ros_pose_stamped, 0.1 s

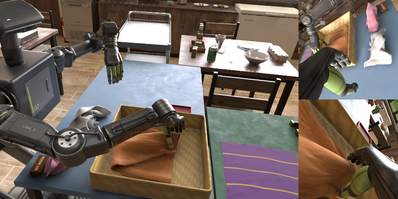R 633 -3 51, 26 -1 -96, 5 100 1, 79, tips 15 0 124, 21 94 125, 4 94 125, -12 95 121, -28 95 107. L 315 219 170, 0 1 -100, -41 91 1, 52, tips 15 -14 124, 21 -80 125, 4 -80 125, -12 -81 122, -28 -83 109. Base. Camera 625 -737 667, -11 85 -52, 99 16 5
right_pose: {position: {x: 0.6335, y: -0.0032, z: 0.0509}, orientation: {x: 0.024, y: 0.991, z: 0.000, w: 0.134}}
right_gripper: {position: 0.0793}
right_thumb: {thumb_x: 0.0155, thumb_y: -0.0001, thumb_z: 0.1242}
right_index: {index_x: 0.0206, index_y: 0.0943, index_z: 0.1253}
right_middle: {middle_x: 0.0041, middle_y: 0.0941, middle_z: 0.1254}
right_ring: {ring_x: -0.0123, ring_y: 0.0952, ring_z: 0.1212}
right_little: {little_x: -0.0277, little_y: 0.0954, little_z: 0.1069}
left_pose: {position: {x: 0.3152, y: 0.2189, z: 0.1698}, orientation: {x: -0.208, y: 0.978, z: 0.003, w: 0.001}}
left_gripper: {position: 0.0516}
left_thumb: {thumb_x: 0.0149, thumb_y: -0.0137, thumb_z: 0.1241}
left_index: {index_x: 0.0211, index_y: -0.0801, index_z: 0.1255}
left_middle: {middle_x: 0.0043, middle_y: -0.0805, middle_z: 0.1252}
left_ring: {ring_x: -0.0122, ring_y: -0.0813, ring_z: 0.1217}
left_little: {little_x: -0.0276, little_y: -0.0830, little_z: 0.1092}
base: {forward: 0.0000, left: 0.0000, turn_left: 0.000}

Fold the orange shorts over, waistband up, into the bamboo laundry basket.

right_pose: {position: {x: 0.6335, y: -0.0028, z: 0.0491}, orientation: {x: 0.022, y: 0.991, z: 0.000, w: 0.134}}
right_thumb: {thumb_x: 0.0154, thumb_y: 0.0003, thumb_z: 0.1242}
right_index: {index_x: 0.0206, index_y: 0.0941, index_z: 0.1253}
right_middle: {middle_x: 0.0042, middle_y: 0.0939, middle_z: 0.1254}
right_ring: {ring_x: -0.0123, ring_y: 0.0958, ring_z: 0.1212}
right_little: {little_x: -0.0276, little_y: 0.0957, little_z: 0.1070}
left_pose: {position: {x: 0.3150, y: 0.2189, z: 0.1694}, orientation: {x: -0.209, y: 0.978, z: 0.003, w: 0.001}}
left_gripper: {position: 0.0515}
left_thumb: {thumb_x: 0.0150, thumb_y: -0.0134, thumb_z: 0.1240}
left_index: {index_x: 0.0211, index_y: -0.0799, index_z: 0.1250}
left_middle: {middle_x: 0.0044, middle_y: -0.0803, middle_z: 0.1252}
left_ring: {ring_x: -0.0122, ring_y: -0.0816, ring_z: 0.1216}
left_little: {little_x: -0.0279, little_y: -0.0833, little_z: 0.1090}
